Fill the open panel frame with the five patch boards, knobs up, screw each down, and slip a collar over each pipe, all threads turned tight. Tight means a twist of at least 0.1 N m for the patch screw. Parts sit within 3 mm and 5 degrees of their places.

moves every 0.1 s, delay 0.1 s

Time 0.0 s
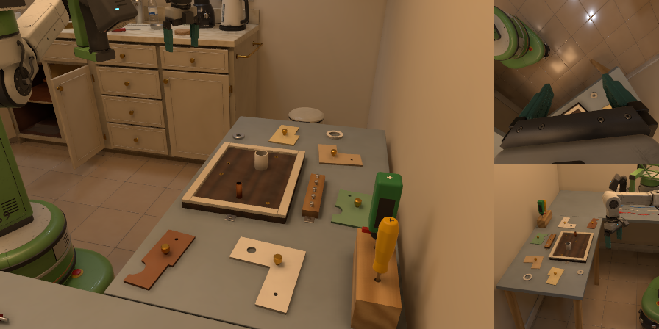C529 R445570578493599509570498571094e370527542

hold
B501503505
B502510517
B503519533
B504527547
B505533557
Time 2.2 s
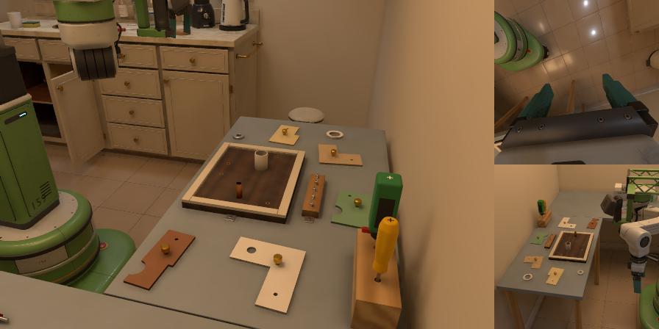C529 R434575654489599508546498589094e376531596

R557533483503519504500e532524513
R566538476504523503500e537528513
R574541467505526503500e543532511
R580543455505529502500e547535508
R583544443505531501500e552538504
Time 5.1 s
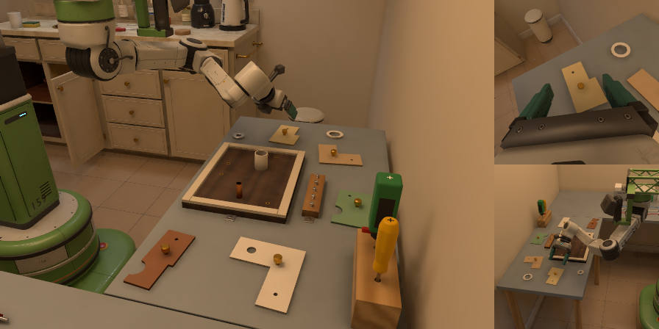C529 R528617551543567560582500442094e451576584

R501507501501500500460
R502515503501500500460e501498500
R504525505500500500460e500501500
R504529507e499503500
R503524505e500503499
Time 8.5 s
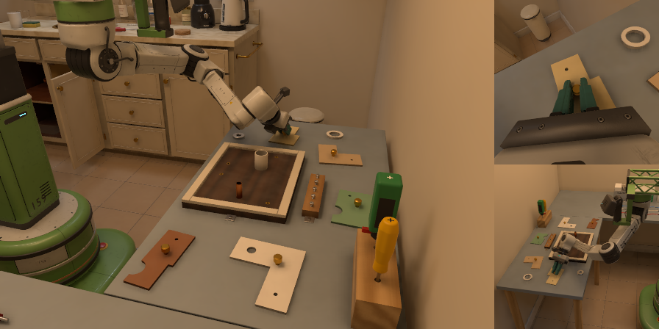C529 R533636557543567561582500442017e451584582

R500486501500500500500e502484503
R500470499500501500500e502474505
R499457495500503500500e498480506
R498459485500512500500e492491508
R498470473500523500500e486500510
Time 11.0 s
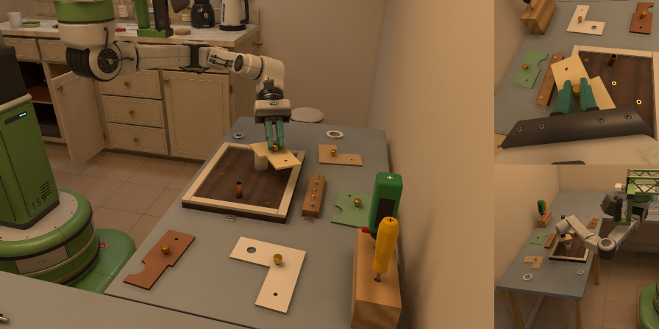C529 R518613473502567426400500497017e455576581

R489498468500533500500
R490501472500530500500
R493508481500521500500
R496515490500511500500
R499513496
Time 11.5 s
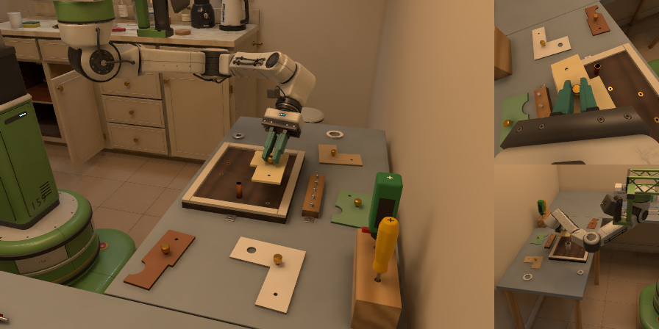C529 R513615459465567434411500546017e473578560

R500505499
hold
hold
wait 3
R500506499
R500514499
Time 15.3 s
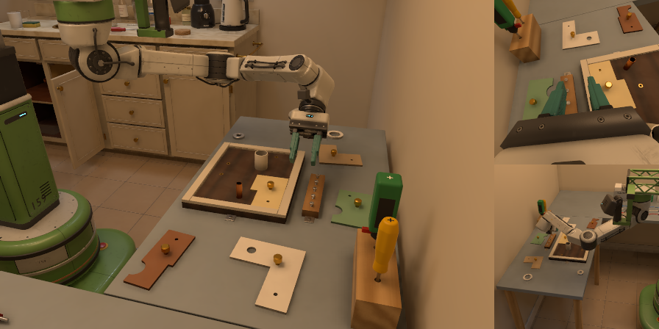C529 R537614457481562424403500525042e477579552

R566508486494478500500
R557519486495481500500
R544529484496486499500
R524532486498492499500
R508528490
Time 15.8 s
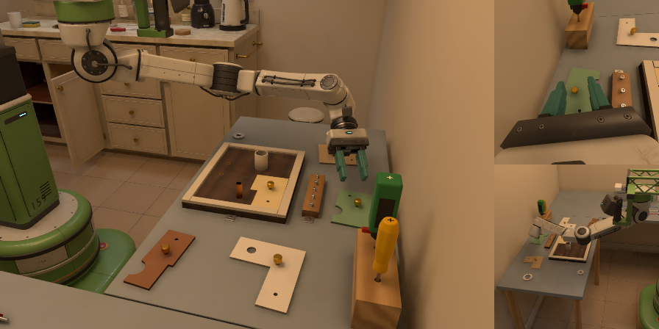C529 R567625449506554416400500493042e484584530

R502518495
R500508497
hold
hold
hold
hold
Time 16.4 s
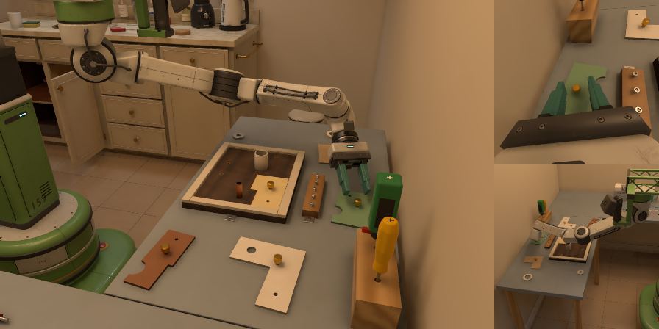C529 R567630447507554416400500492042e484587528

hold
R501505497
R502511493
R502514491
R502513492
R502508495
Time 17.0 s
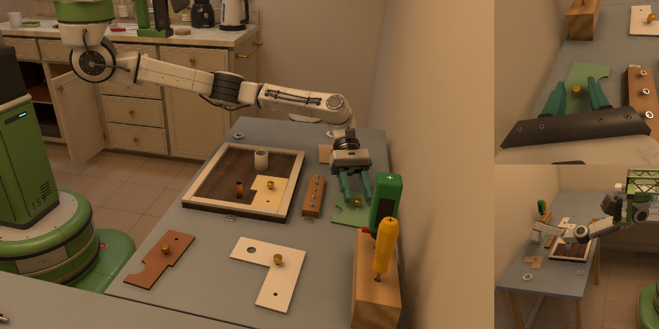C529 R568635444507554416400500492042e485588522

R501503498
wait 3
R500499500500500500460
R500499500500500500460
R499499500500500500460
hold
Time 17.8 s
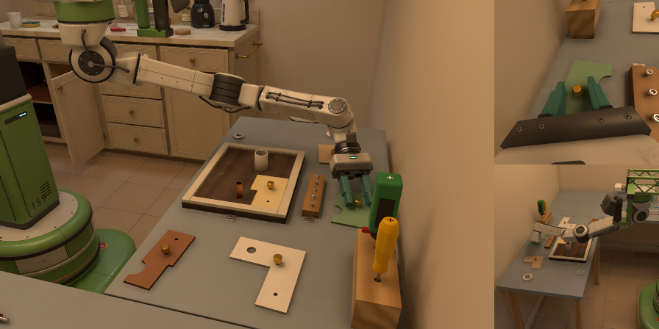C529 R569636444507554416400500492042e485588520

R500500500500500500466
hold
hold
hold
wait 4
R500492500
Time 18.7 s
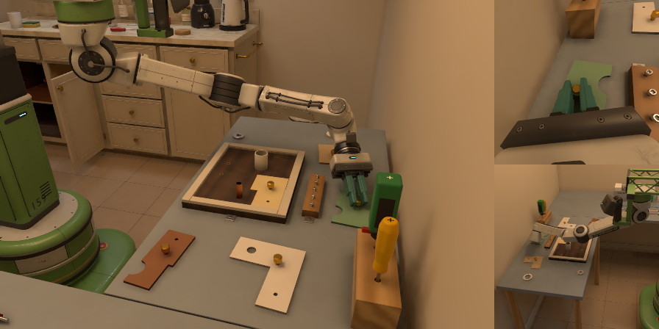C529 R569636444507554416400500492017e485588520

R499482500
R498467502
R496457506
R484460518500499500500e494482547
R471472531e484488564
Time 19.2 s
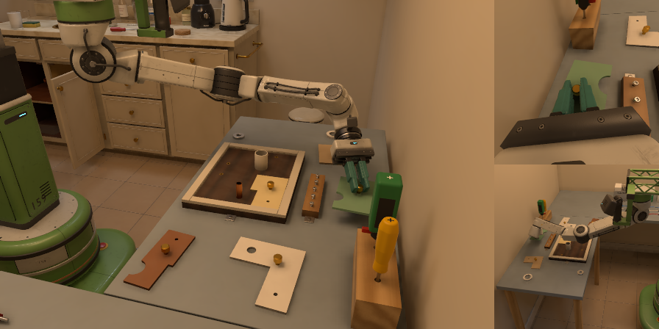C529 R568624445507554416400500492017e485583528

R462485542499498500500
R457495546499498500500
R455499548
R456500549500499501500
R457499550500498501500
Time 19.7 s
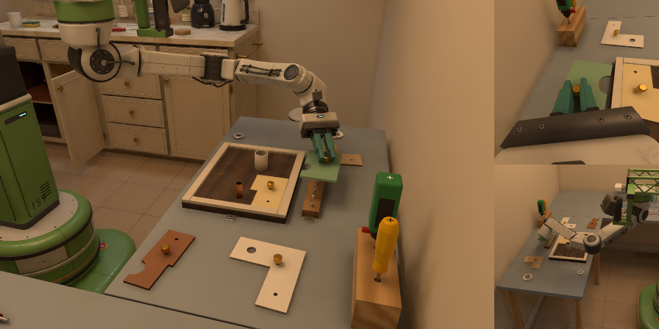C529 R546616468511554416401501487017e466581569

R458496549500498500500
R462496544500499500500
R468498538500499500500
R480503524
R491507511
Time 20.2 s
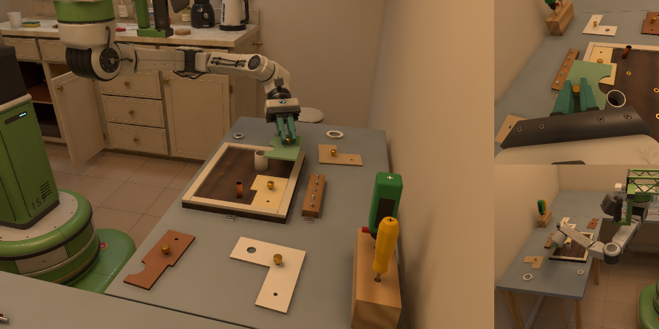C529 R527615490514554417401501484017e447582586

R498507503
R500502501
hold
hold
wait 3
R500506500
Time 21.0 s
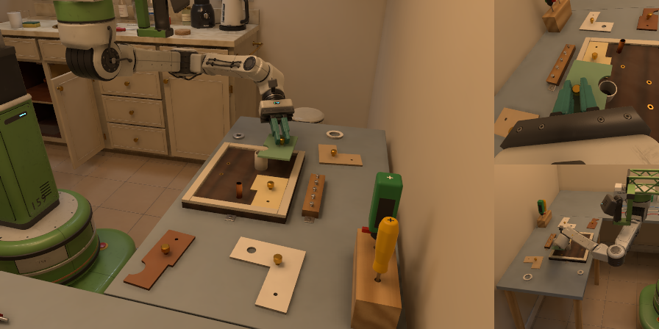C529 R525617493514554417401501484017e444583587

R500514499
R499523499
R499528500
R500523501500499501500
R500515500
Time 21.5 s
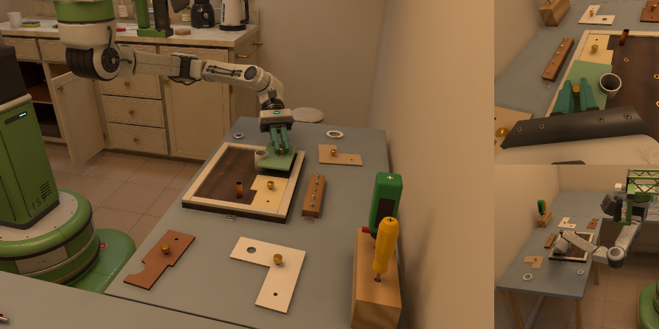C529 R524626493514554417401501484017e443588586

R500508500500500500500
R500506500
R501504501
R503502501
R502501501
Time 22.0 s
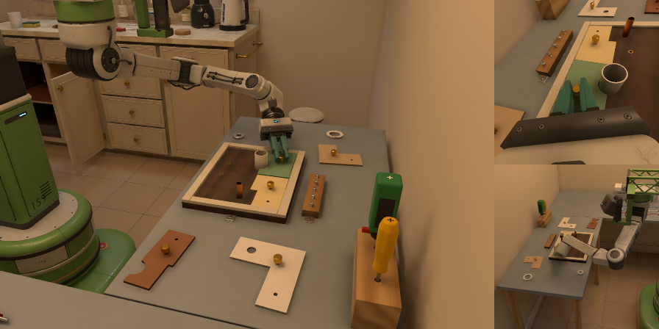C529 R525632493514554417401500484017e443591585

R502502501
hold
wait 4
R501501500500499500511
R500500500
hold
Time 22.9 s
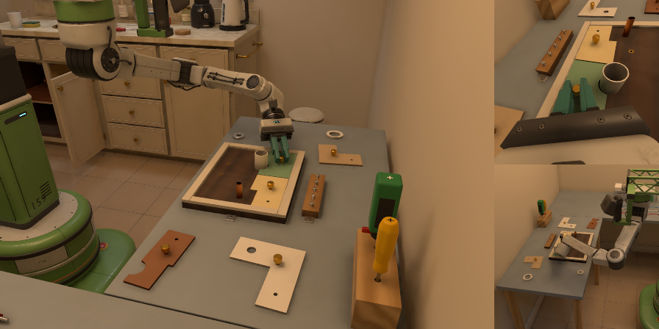C529 R525632493514553416401500484017e443592585

hold
hold
hold
R500499500
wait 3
R499492501500500500514
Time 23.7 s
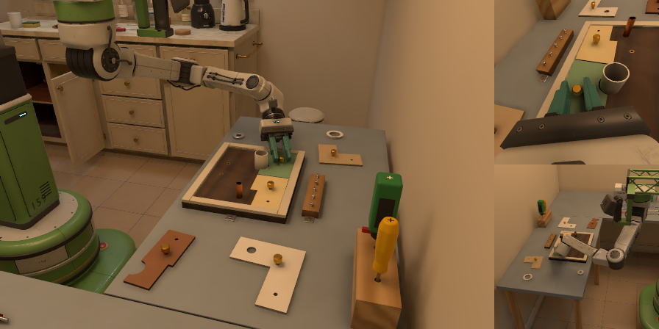C529 R525632493514553417401500483028e443592585

R499483504
R501469508501499500500
R504459511501496500500
R512464512503485500500
R520478513504475501500e491466513
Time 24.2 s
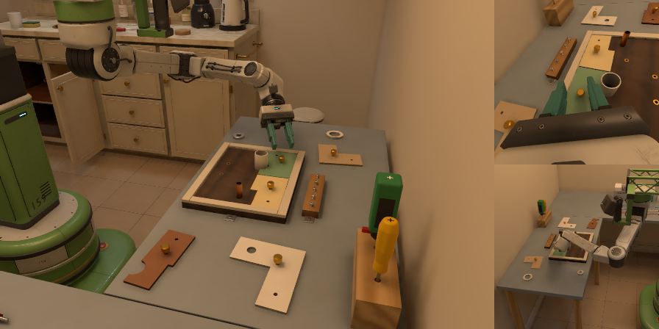C529 R526619496516554418402500480042e442584588

R522490511504472502500e493484507
R522498509503473502500e495500503
R522502508503473502500e501513497
R523503508503471503500e505525492
R524503509503469503500e511531486
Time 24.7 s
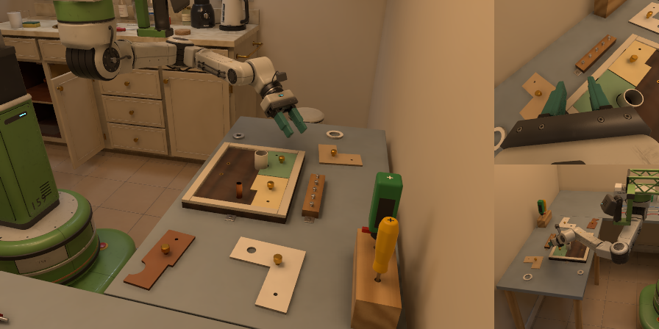C529 R538614502553562441426500433042e441580590

R526503512503468503500
R527504513503467504500
R527504512502466505500
R526504512501466505500
R524505513501466506500e534501469
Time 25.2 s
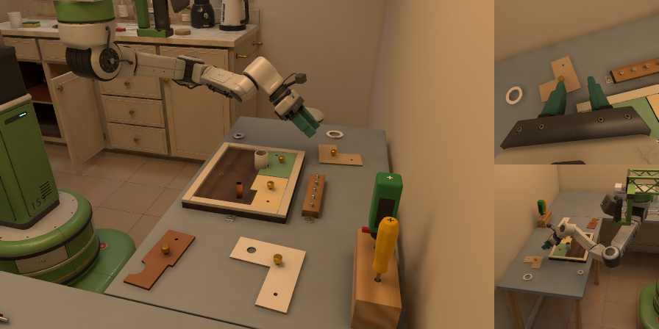C529 R552616508571568482476499403042e454591577

R523509512501467506500e533498468
R523520511501472505500
R520530509500479504500
R513532506500489502500
R507526503
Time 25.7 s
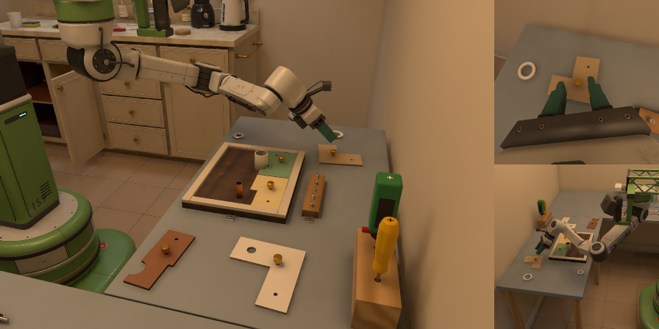C529 R563623514565574515523499403042e465592565

R502515502
R500505500
hold
hold
hold
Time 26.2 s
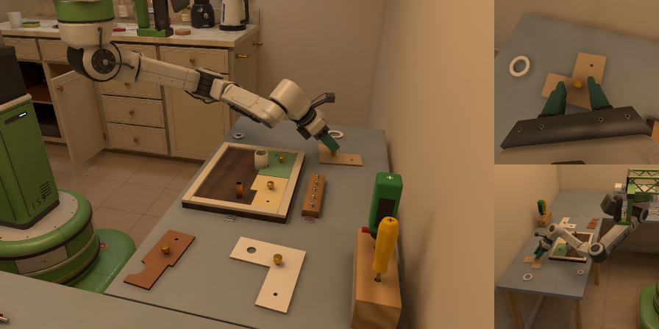C529 R565631515565574517526500403042e465596562

R500500500
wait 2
R503505501
R507511502
R508514501
R508512501
R505507501
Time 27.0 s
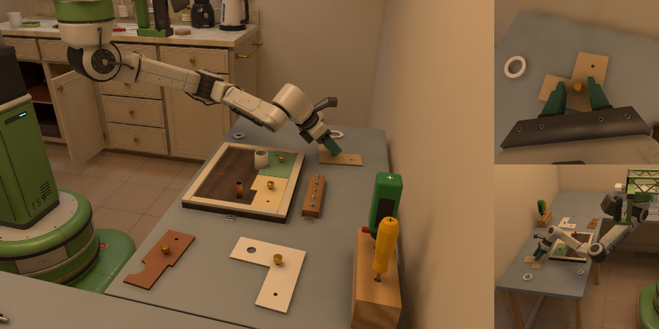C529 R568635515564575517526500403042e466597561

hold
hold
R502499500
R503499500
hold
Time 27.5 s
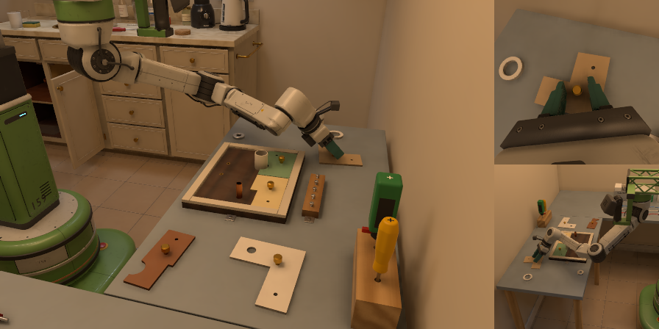C529 R570637515565574517526500403042e466598560

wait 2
R500500500500500500460
R500500500500500500460
R500500500500500500460
hold
R500499500500500500462
hold
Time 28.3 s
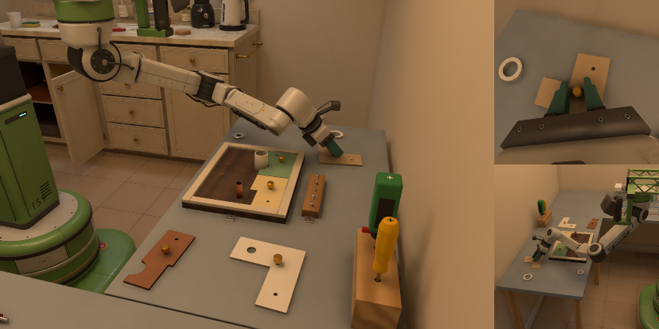C529 R570637515565574517526500403020e466598559

hold
hold
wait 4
R500492500
R500483500
R498468500500501500500
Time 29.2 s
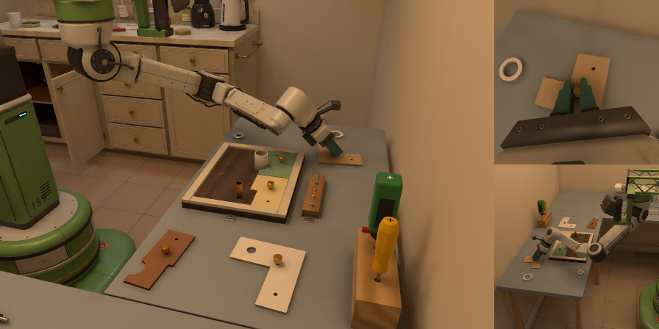C529 R570635515565574517526500403017e467597560

R493457499500504500500e502477512
R478460498500513500500e488480527
R462472496500524500500
R452486494500531500500
R448496493500533500500
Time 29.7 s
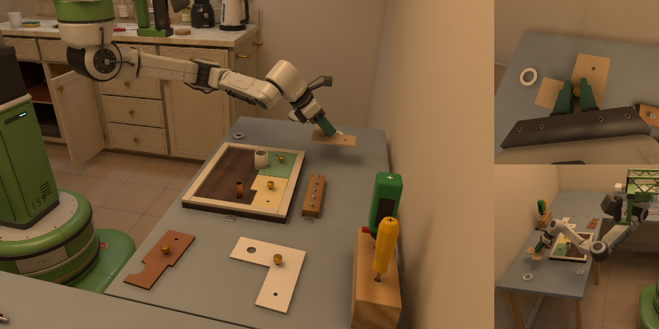C529 R561618514567574504507500400017e461589571

R447500493500533500500
R447500494500534501500e456489535
R447501494500534501500e458481532
R447500494499534501500
R448499494499534501500
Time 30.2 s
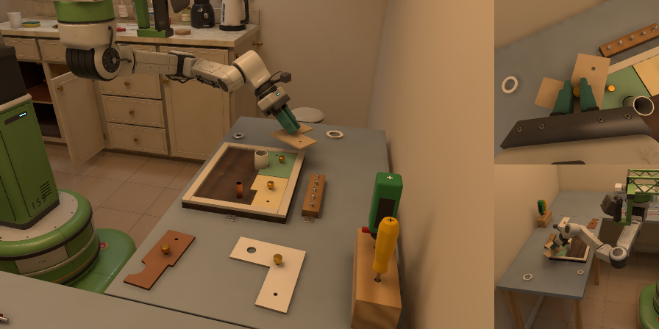C529 R530616510555574462442501418017e434582593

R448498495500534500500
R448497494500534500500
R449498494499533501500
R453505495499531501500
R460515496500527500500
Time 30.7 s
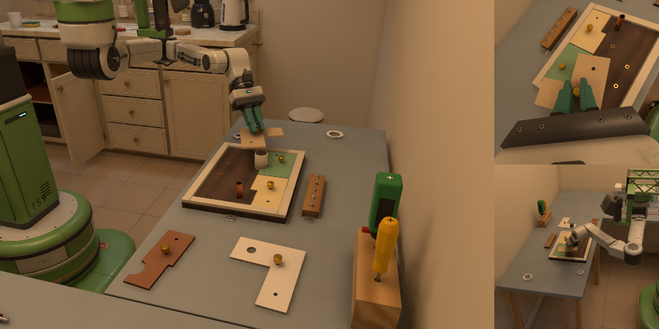C529 R505616508526574438408500462017e423573599

R476524498500516500500
R491528499500506501500
R499520500
R501508500
R501502500
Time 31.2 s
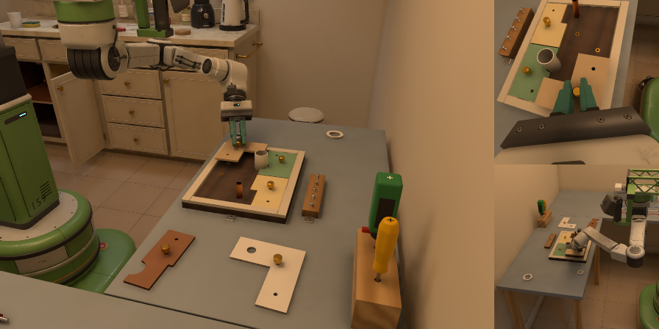C529 R493627507509574434401500487017e421578599

hold
hold
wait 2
R500503500
R500507499
R500509499
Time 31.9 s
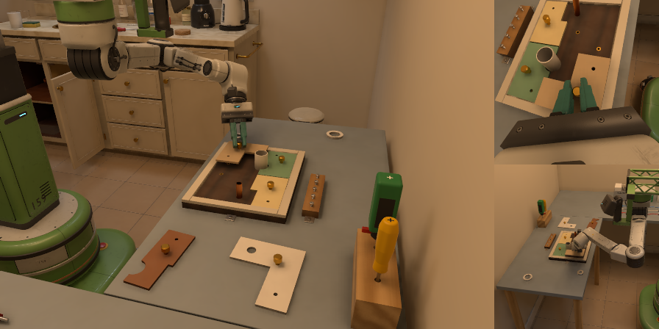C529 R494628507509574434401500486017e421579598

R499508500
R499506501
R499503502
R499502502
R499502501
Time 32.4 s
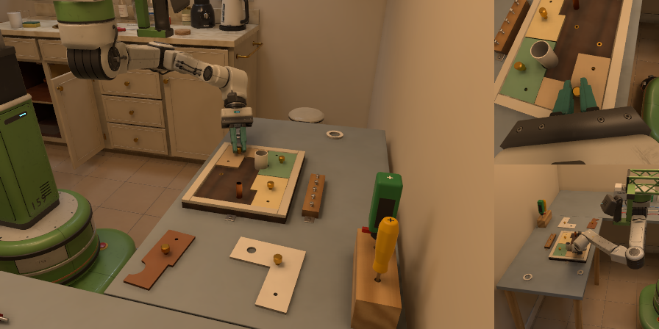C529 R494632507509574434401500486017e420581598

R499502501
R499501501500500500500
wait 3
R500501500500500500511
R500500500
R500499500
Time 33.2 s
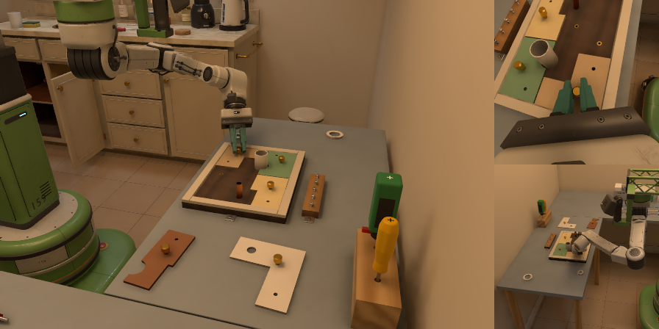C529 R493632507509574433401500486019e420581598

hold
hold
hold
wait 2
Re498510498
Re496522495
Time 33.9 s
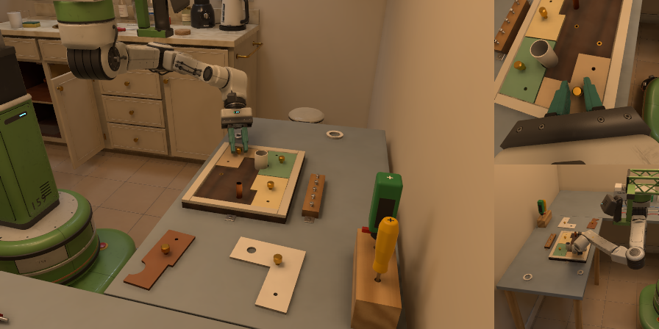C529 R493632507509574434401500486028e420581598

Re494529493
Re494530492
Re495529491
R500500500500500500514e496528490
R499494501e498516493
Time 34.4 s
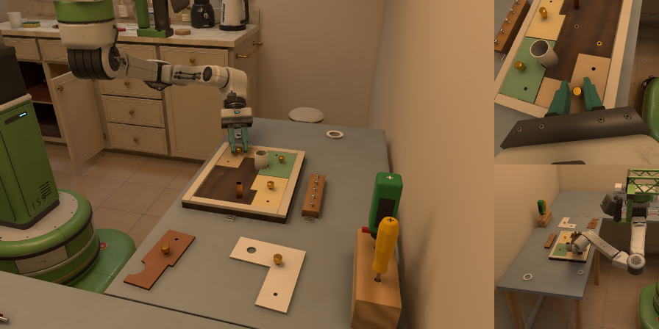C529 R494632507509574433401500486028e417595595

R499486502
R499472505
R500459507501500501500
R509453501503496507500
R520455491506491515500
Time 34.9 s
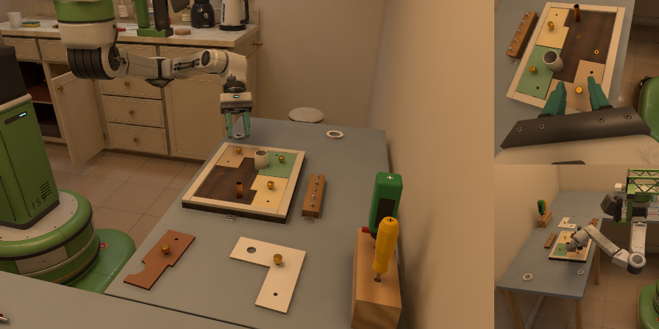C529 R494618509509575434401499485042e418593595

R529467481510486520500
R534480473514483521500e569464473
R535490467516481520500e570484460
R534495464517479518500e567496450
R531498461518477515500e560501445
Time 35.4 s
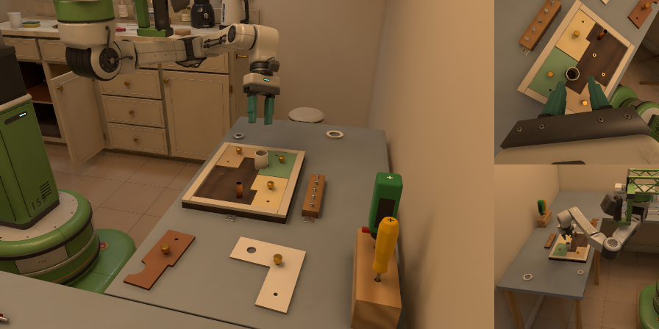C529 R510605496495589454416472454042e450572585

R529500457519476512500e554498440
R526502454520475509500e548492436
R523503452521474506500e542481433
R520504449520473501500e534472434
R517504446520473497500
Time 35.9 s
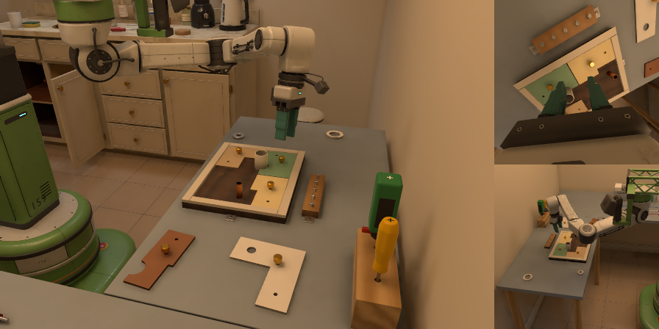C529 R526605469492599489457486411042e483565545

R512505444518473494500e520467429
R508506442517472491500
R504506442515472488500
R499507440513473485500
R494507440510474482500e493490426
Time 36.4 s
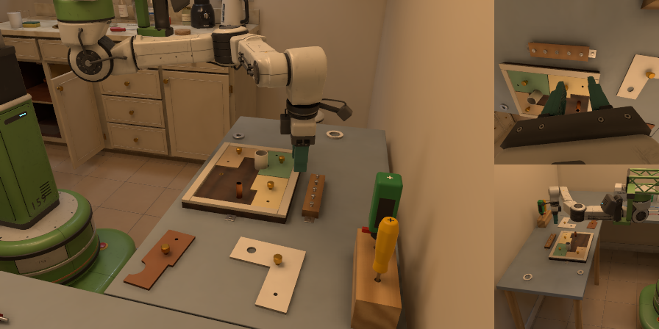C529 R529608440504599516503516401042e489554512

R490507441508475481500e486489428
R485507443506476480500
R480507443503477478500
R475512445501478477500
R473516448499479478500
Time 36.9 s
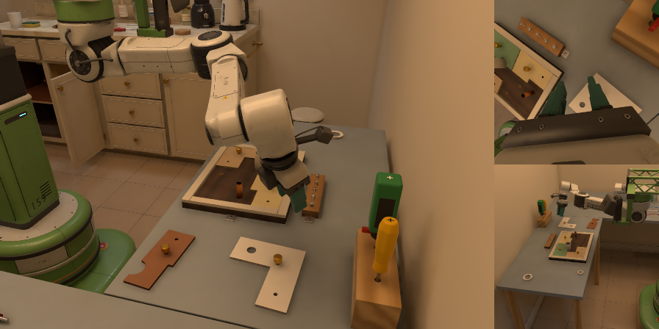C529 R520612405530588536557514419042e478553466

R480528463498485483500
R490540482498491489500
R499538496499496495500
R501526500499499498500
R502512502
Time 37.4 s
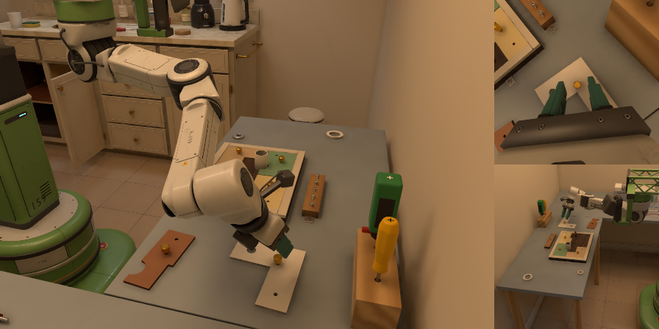C529 R515628395539583540571501429042e470563453

R501505501
hold
hold
hold
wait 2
R499492499
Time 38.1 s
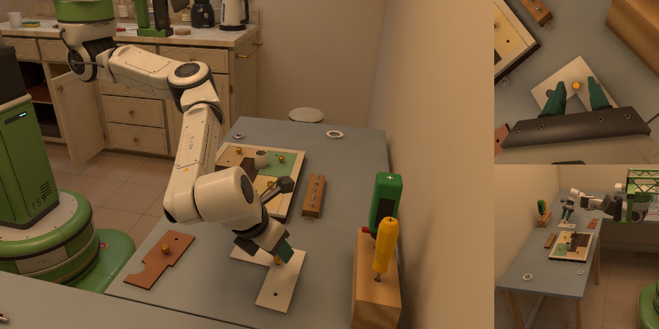C529 R515630395540583539571500429042e470565454

R497484498
R496474497
R496469496
R496475497
R497487498
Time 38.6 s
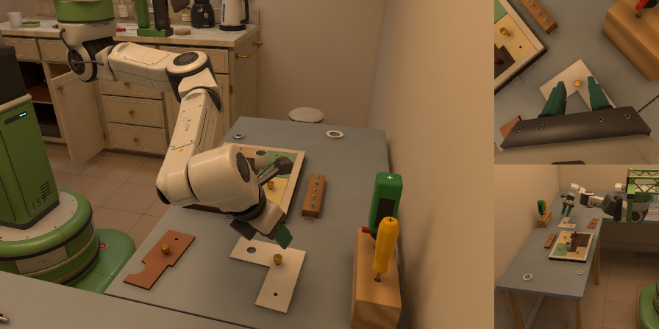C529 R514618393540583539571500429042e470559453

R499495499
R500498500
hold
hold
hold
R500500500503500498500
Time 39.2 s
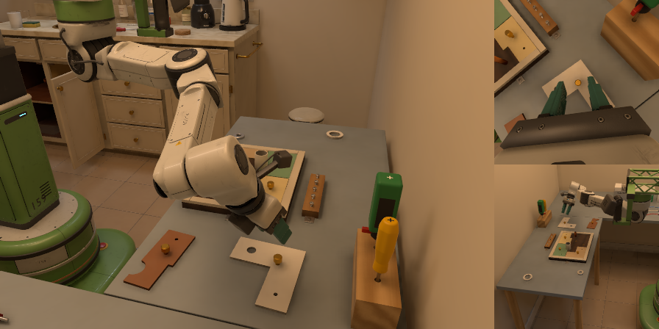C529 R513616393540583539571500429042e469558453

R499501499508500493500
R497500497512500489500
R497497498512500488500
R498496498507500491500
hold
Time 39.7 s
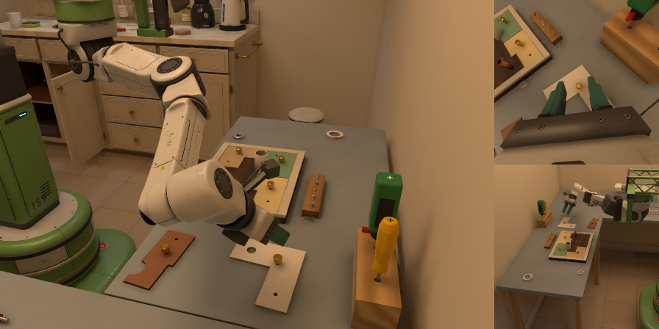C529 R512616393550570551571501429042e463561445

R500499500501500499500
hold
R499500500
hold
R500501501499502501500
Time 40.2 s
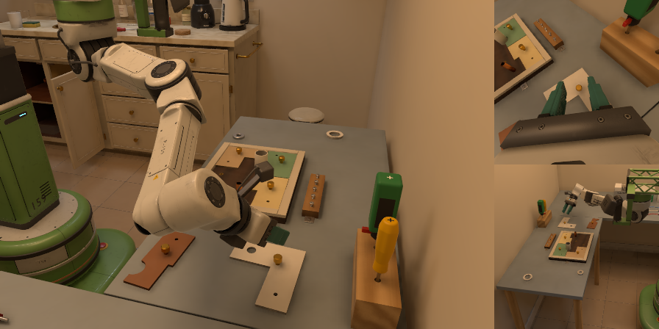C529 R512616392552567553571500429042e461562444

R501502501499505502500e511499510
R501502502498507504500
R500502502497509505500e520499522
R500498502496509504500e520500523
R499498501496507503500
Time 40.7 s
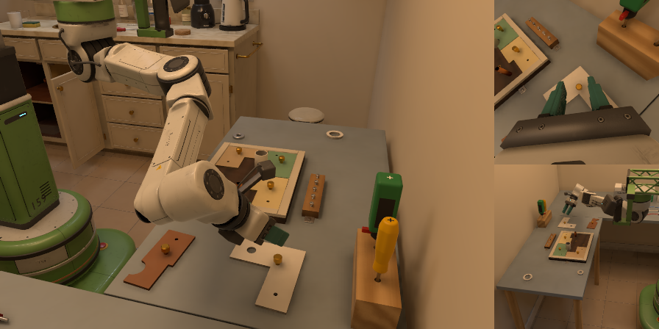C529 R512617393554572544562501421042e469561453

R499498500498504502500
R500499500499502501500
hold
hold
hold
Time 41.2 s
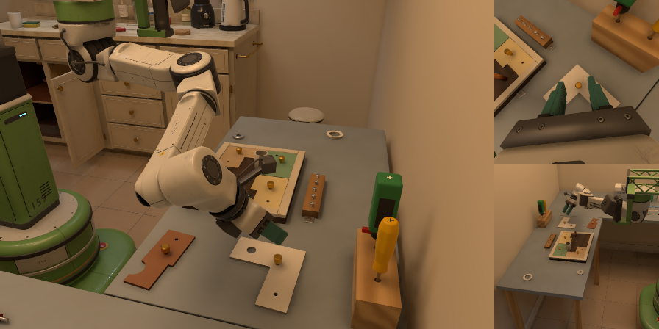C529 R512616393555575538557500418042e471560455

R500499501499500501500
R501500501497500504500
R502501501494500509500
R501501501494500509500
R500500501497500505500
